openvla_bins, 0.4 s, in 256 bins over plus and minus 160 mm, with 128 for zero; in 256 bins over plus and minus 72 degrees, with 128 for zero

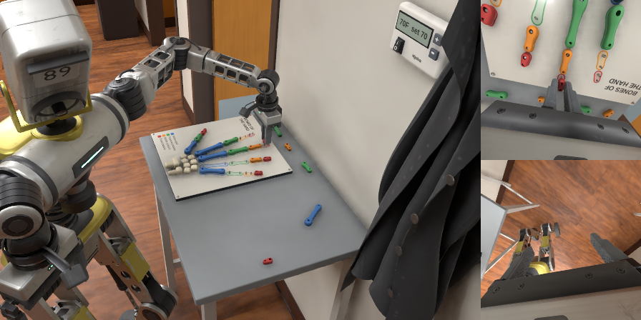R -283 222 697, -1 78 63, -37 58 -72, 110. L 85 -71 1468, 2 77 64, -36 -59 72, 13. Base. Camera 910, 1 -78 -63

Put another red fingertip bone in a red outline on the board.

128 128 128 128 128 128 255 128 133 131 128 131 131 0 128 128 128
